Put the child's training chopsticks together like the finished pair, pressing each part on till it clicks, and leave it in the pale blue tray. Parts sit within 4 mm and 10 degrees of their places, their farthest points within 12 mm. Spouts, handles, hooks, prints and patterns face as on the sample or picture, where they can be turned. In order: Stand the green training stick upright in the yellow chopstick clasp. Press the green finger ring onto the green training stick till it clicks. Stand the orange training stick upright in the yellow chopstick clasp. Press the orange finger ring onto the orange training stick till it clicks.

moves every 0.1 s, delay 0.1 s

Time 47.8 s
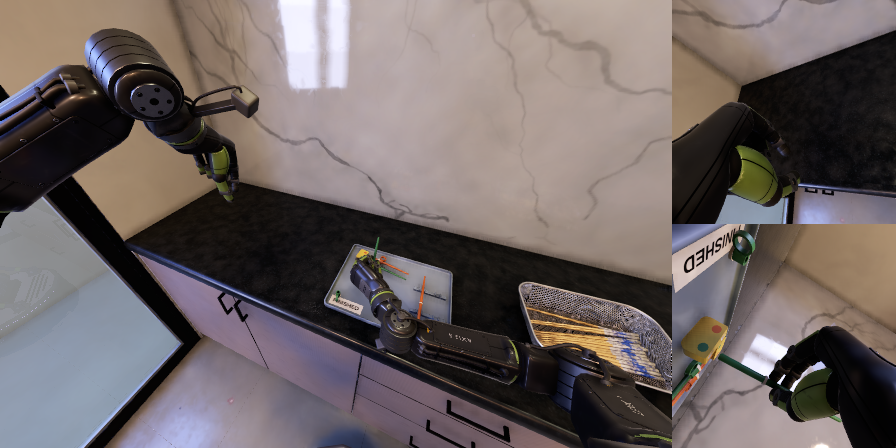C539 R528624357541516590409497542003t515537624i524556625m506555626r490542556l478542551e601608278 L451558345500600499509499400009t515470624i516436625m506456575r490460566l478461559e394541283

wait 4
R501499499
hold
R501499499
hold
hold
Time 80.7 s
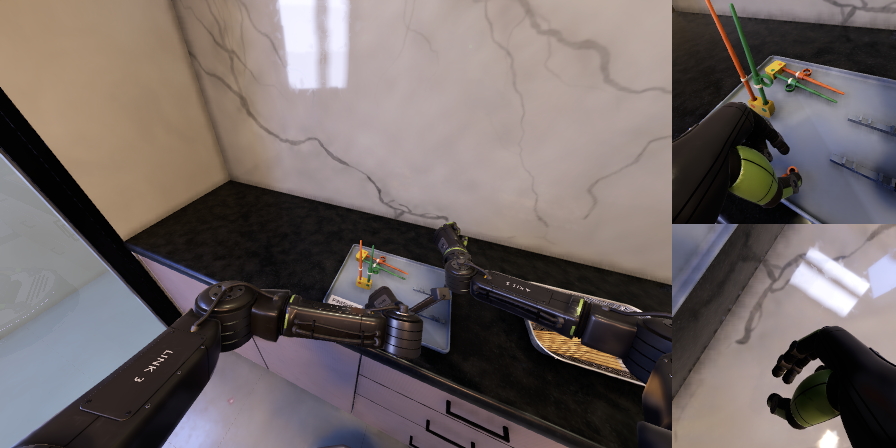C539 R598620382581516557442501582018t515531624i523563625m507563625r490540566l479539559e617584278 L541641328541589518543499410013t515473624i515434625m506456574r490460566l479461560e456590298

hold
L499499499
hold
L499500499
L498504501e500508496
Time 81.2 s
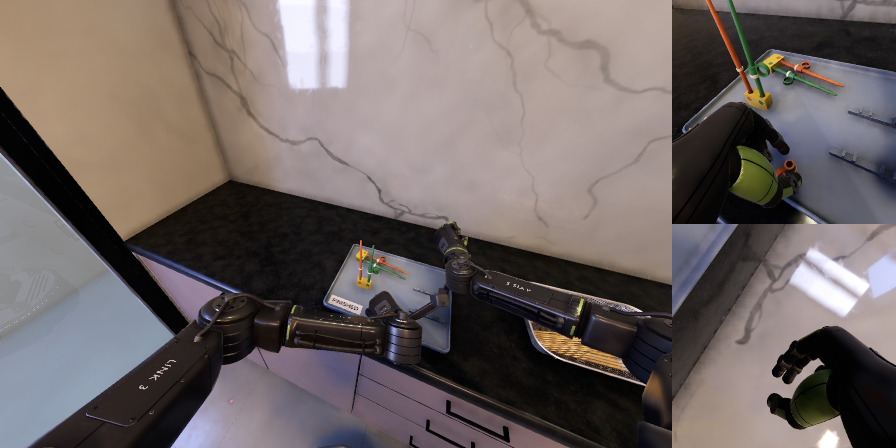C539 R598620382581516557442501581018t515531624i523563625m507563625r490540566l479539559e617584278 L541644328541589518543499410013t515473624i515434625m506456574r490460566l479461560e456594296

L497510503e500516491
L498511502e500515491
L499509500e501511493
L499505499
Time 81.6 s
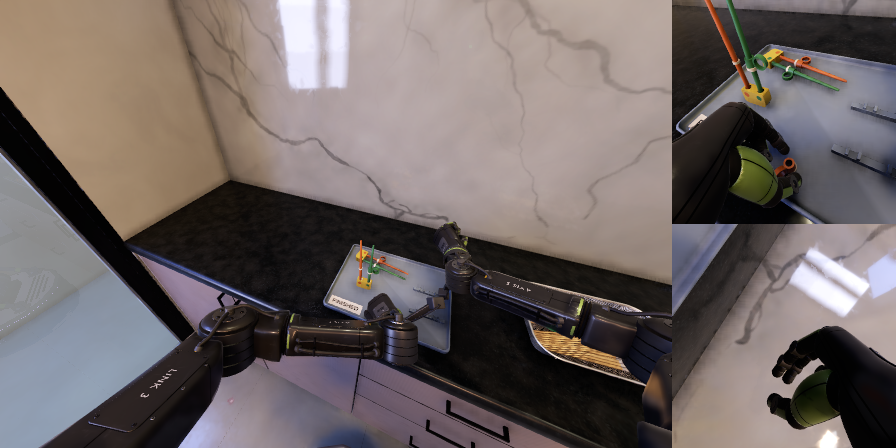C539 R598620382581516557442501581018t515531624i523563625m507563625r490540566l479539559e617584278 L541648329541589518543499410013t515473624i515434625m506456574r490460566l479461560e456599293

hold
hold
L498499499e501503498
L498499499500499500500e501506496
Le501504497
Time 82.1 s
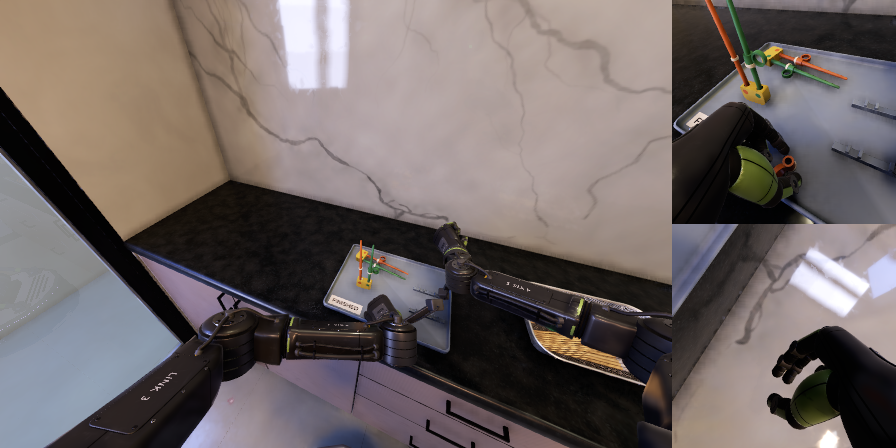C539 R598620382581516557442501581018t515531624i523563625m507563625r490540566l479539559e617584278 L541649329541589518543499410013t515473624i515434625m506456574r490460566l479461560e455601292

hold
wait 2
Lt500496500i501504500
hold
Lt500496500i500504500
